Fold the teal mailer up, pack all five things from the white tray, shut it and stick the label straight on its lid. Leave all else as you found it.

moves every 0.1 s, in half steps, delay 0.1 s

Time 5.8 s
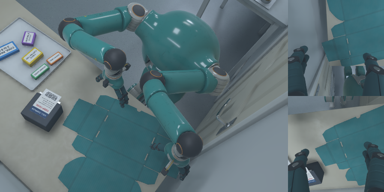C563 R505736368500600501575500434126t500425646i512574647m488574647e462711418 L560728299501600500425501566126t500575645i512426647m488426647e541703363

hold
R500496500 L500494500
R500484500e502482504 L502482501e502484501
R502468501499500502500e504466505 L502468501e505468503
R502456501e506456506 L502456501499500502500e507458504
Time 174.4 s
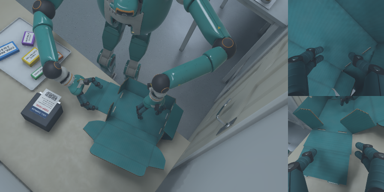C563 R491768376575565487483500402092t500445645i512554647m488554647e428729456 L550771358500599486598502519059t500539645i512462647m488462647e612699404

L500520500
L500518500
L502520501
L503520499502500501500t500499501i500499500
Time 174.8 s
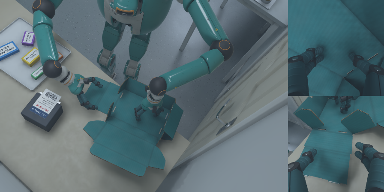C563 R491768376574566487482500402092t500445645i512554647m488554647e428729456 L549774358500599486598503519060t500540645i512463646m488462647e611700404

hold
hold
hold
Li500498501
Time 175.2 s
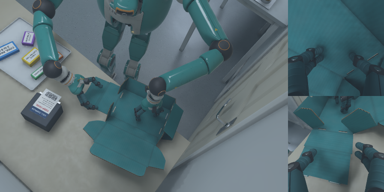C563 R491768376574566487482500402092t500445645i512554647m488554647e428729456 L549774358501599486598502519060t500539645i512463646m488462647e611700404

R500498496 Lt500499502
R500496493
hold
R499498495 Lt500499501i500498501
hold
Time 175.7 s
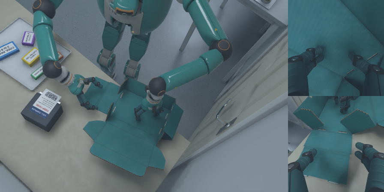C563 R491768376574566487482500402092t500445645i512554647m488554647e428729456 L549774358501599486598501520059t500539646i512463646m488462647e611700404

hold
Rt500499500i500501500m500501500
Rt500491499i500509499m500509499
Rt500476495i500526495m500526495
Rt500461486i500538488m500536490 Li500497501
Rt500462482i500536485m500535486
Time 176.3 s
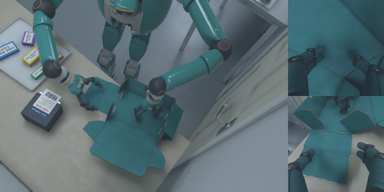C563 R491768376574566487482500402122t500430643i512569645m488569645e428729456 L549774358501599486598502520060t500539646i512463647m488462647e611700404

Ri500524486m500527485
Rt500488491i500514491
Rt500495495i500507495
Lt500498500
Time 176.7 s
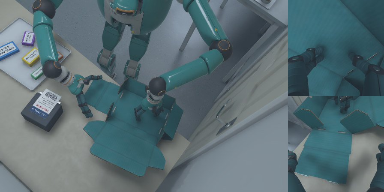C563 R490768376574566487482500402126t500400629i512600630m488601630e428729456 L549774358501599486598502520060t500539646i512463647m488462647e611700404

Rt500499498i500501499
R509514494 Li500496501
R520536486
R533538480500498496500
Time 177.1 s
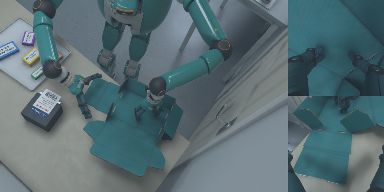C563 R492770375574566487482500402126t500398626i512602629m488602629e431730455 L549774358501599486598502519059t500539645i512463647m488462647e611700404

R547520477498498487500
R552504476496500484500
R553502474497502486500
R553502474497500486500
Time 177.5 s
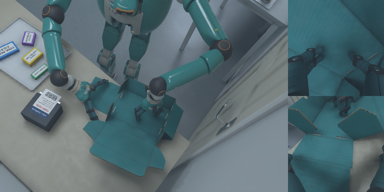C563 R502773371580558486483500401126t500398626i512602629m488602629e442732451 L549774358501599486598502519059t500539645i512463647m488462647e611700404

R552502476497500486500
R539498493499500490500
R525488517499496495500 Li500496500
R516488531495496497500e459524524
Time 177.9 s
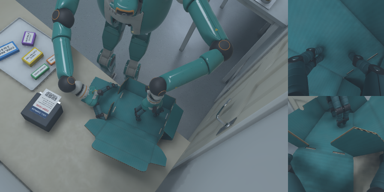C563 R512772368585551486483500401126t500398626i512602628m488602629e447733450 L549774358500599486598502519059t500539645i512463647m488462647e611700404

R514494534489498498500
R513500529487500499500
R511502516488504500500
R515500507492518502500 Lt500499501i500496501
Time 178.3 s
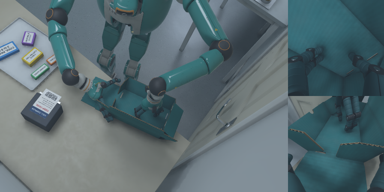C563 R514771375585549482483492402126t500398626i512602628m488602629e439739456 L549774358501599486598502520059t500539645i512462646m488462647e611700404

R524496498496538502500
R524494498497536501500
R514496499498518499500
hold
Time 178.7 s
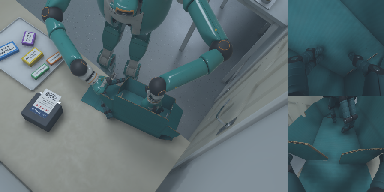C563 R518770375579549462462490408126t500398626i512603628m488602629e434742461 L549774358501599486598502520059t500539645i512462646m488462647e611700404

R501502498
Rt500501501m500499501
R502502497500500500500t500509508m500489506
R500500496503502499500t500512510m500487508
R500500493505504499500t500506505m500487508
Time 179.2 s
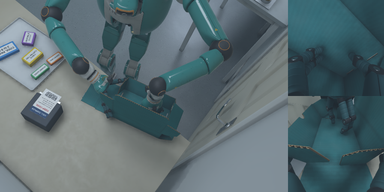C563 R518770375579548462461490408126t500401629i512603628m488597632e433742461 L549774358501599486598502520059t500539645i512462646m488462647e611700404

R501500491508504498500t500497497m500488508
R501500491508504498500t500507504i500493505m500496502 Li500496501
R502500492508504498500t500516509i500488509m500492504
R501502494508504498500t500525514i500485511m500488506
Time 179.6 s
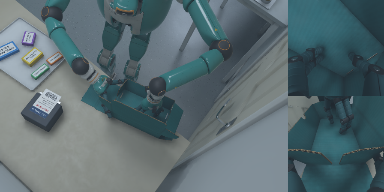C563 R518770374578549462459495409126t500404631i512600630m488590636e434741460 L549774358501599486598502520059t500539645i512462646m488462647e611700404

R502502492508506498500m500488506
Rt500516508i500488508m500485507 Lt500499501
R504502493t500514506i500489505m500485506 L502522501
R504502493503502499500t500514506m500484506
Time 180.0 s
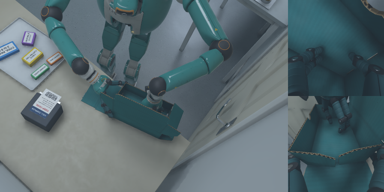C563 R518769374578550462457499410126t500417639i512590637m488585639e434741460 L549774358501599486598502519060t500539646i512462647m488462647e611700404

Rt500519508i500489504m500480508
hold
Ri500493503m500480508
Rm500479508
hold
Li500497501
hold
Rt500519508i500495503m500478509
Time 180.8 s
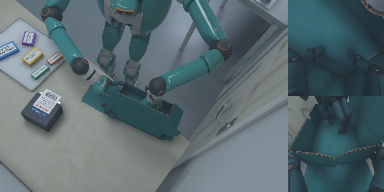C563 R518769374578550462457499410126t500417639i512587638m488584640e434741460 L549774358501599486598502519060t500539646i512462647m488462647e611700404

Lt500498500
Li500498501m500501500
Rm500476509 L502512504t500494499i500503499m500504499
R504500493 L502496504t500485497i500511498m500511498
R504498493 L501464503t500476494i500519496m500518496
L501422498t500478494i500519496m500518496
Rt500517507i500495502m500474509 L499402502t500509502i500495501m500494501
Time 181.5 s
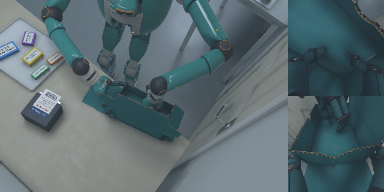C563 R518769373578550462456499410126t500417640i512587638m488584640e434741459 L550768358500599486598503519031t500522642i512474644m488475644e613696405

L499436502m500488503
L500482500i500487503
hold
hold
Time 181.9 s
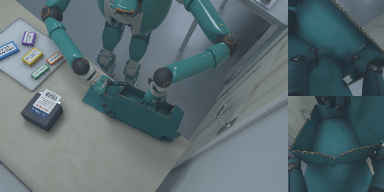C563 R518769373578550462456500410126t500417640i512587637m488584640e434741459 L549757358500599486598503519050t500534645i512467646m488467646e613693405

R500500500i500496502m500473509 L500496500
R500502500 L499474502
R497504501 L502456501502502501500
R492504509500504500500t500517507m500472510 L511458497503514507500
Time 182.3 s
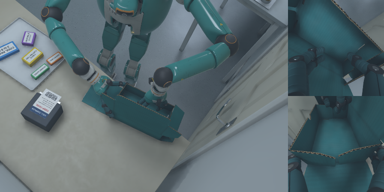C563 R518769373578550462456500410126t500417639i512587637m488584640e434740459 L549752358499599486598503519052t500535645i512466646m488466647e614690405

R486504519500506500500 L521468496506528513500
R483502527501508498500 L524474496508534517500
R481502531501510498500 L519478495510536518500
R479502534500510500500t500516507i500497502m500471510 L516484496508538517500
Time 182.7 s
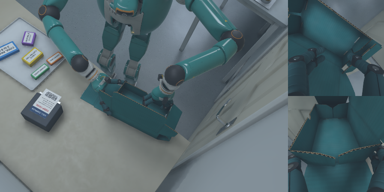C563 R515769377576550458451500413126t500417639i512587637m488584641e428742465 L553745358487599493599513499052t500535645i512466646m488466647e620689409

R477502538500510500500 L516486493508538517500
R476502539501512498500 L513492489509536515500
R476502539501512498500 L509500489508536514500
R476502539500512500500 L508506486508536514500
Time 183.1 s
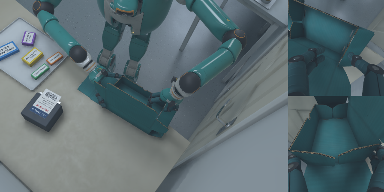C563 R510769385572550451444500417126t500416639i512587638m488583641e420745473 L556742356475597505593526473052t500535645i512466646m488466647e620691409

R477502538500512500500i500498501m500471509 L510508483509532512500
R479502534501510498500 L510508480508532510500
R481502531501508498500 L511508478508530510500
R484502526500508500500 L513508475507528511500
